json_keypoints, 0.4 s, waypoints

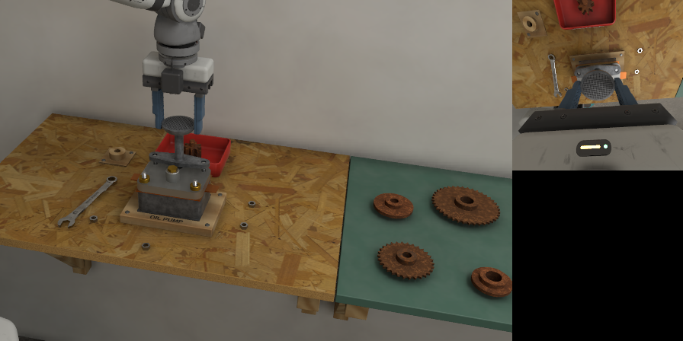R 511 -204 170, 0 0 -100, 16 -99 0, 59. Camera -359 -632 685, 81 26 -53, 34 -94 6
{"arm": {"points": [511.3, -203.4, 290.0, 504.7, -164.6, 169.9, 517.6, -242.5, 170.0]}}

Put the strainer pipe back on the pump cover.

{"arm": {"points": [511.7, -203.8, 274.8, 505.9, -170.4, 154.9, 516.9, -237.2, 154.8]}}
